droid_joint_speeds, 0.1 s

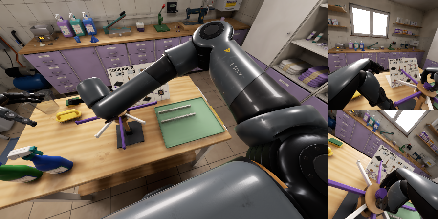R joints 98 32 -97 109 60 -83 121, 538 69 284, 0 0 -100, 96 -29 0, 29, tips 17 24 123, 26 70 125, 6 69 125, -14 43 56. L joints -6 72 17 114 107 -52 18, 538 334 378, 7 -69 -72, -99 7 -16, 96, tips 17 13 122, 29 -106 123, 6 -107 125, -18 -107 121. Torso joints 847. Base. Head -20 52. Camera 121 -25 716, 58 -21 -78, -34 -94 0

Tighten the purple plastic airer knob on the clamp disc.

[-0.13, 0.58, -0.14, 0.27, -0.50, 1.36, -1.65, 0.55, 0.002, -0.013, 0.000, 0.001, 0.013, 0.000, 0.000, 0.015, 0.001, 0.000, -0.015, 0.025, 0.00, -0.01, 0.00, -0.02, 0.01, -0.01, -0.03, 0.00, 0.000, 0.000, 0.000, 0.000, 0.000, 0.000, 0.000, 0.000, 0.000, 0.000, 0.000, 0.000, 0.005, 0.000, 0.000, 0.00, 0.00, 0.00]
